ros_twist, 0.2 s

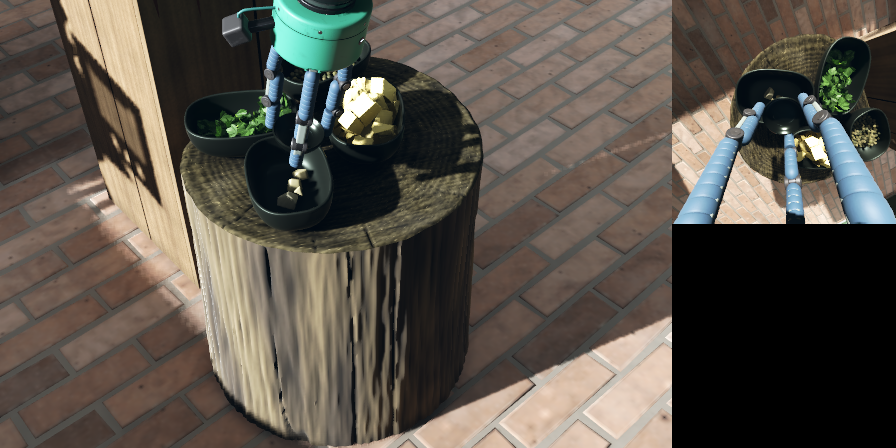R 797 671 103, 10 20 -97, 44 87 22, 60. Camera 24 551 718, 71 7 -70, 8 -100 -3

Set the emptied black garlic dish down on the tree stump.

twist: {linear: {x: -0.006, y: -0.202, z: -0.004}, angular: {x: -0.46, y: 0.28, z: -0.45}}
gripper: {position: 0.050}
